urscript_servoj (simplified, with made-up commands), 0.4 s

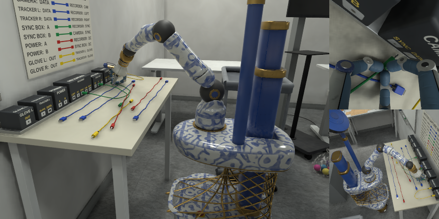R joints -13 37 -52 92 51 37 25, 635 -241 807, 51 -22 -83, 3 -96 27, 8, tips 0 -10 133, 11 7 132, -9 7 133. Torso joints 301. Base. Camera 74 1070 1156, 18 -92 -35, -98 -19 1
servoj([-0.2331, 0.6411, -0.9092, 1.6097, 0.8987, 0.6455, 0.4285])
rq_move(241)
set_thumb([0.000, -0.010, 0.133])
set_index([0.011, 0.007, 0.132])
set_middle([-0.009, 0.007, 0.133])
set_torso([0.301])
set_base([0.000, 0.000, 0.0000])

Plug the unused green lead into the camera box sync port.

servoj([-0.2341, 0.6391, -0.9170, 1.5957, 0.8873, 0.6626, 0.4424])
rq_move(255)
set_thumb([0.000, -0.007, 0.130])
set_index([0.005, 0.003, 0.130])
set_middle([-0.005, 0.003, 0.130])
set_base([0.000, 0.000, 0.0003])
